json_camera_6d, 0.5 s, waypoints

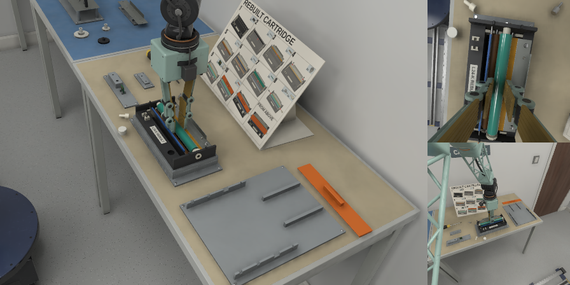R -100 -57 1178, -9 74 66, 86 -28 43, 23. Base. Camera 818, 8 -75 -66
{"arm": {"position": [-0.100, -0.057, 1.178], "rotation": [-0.505, -0.606, 0.614, 0.858, -0.281, 0.429], "gripper": 0.023}, "base": [0.000, 0.000, 0.000]}

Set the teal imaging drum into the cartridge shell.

{"arm": {"position": [-0.100, -0.057, 1.179], "rotation": [-0.506, -0.605, 0.615, 0.858, -0.282, 0.429], "gripper": 0.038}, "base": [0.000, 0.000, 0.000]}
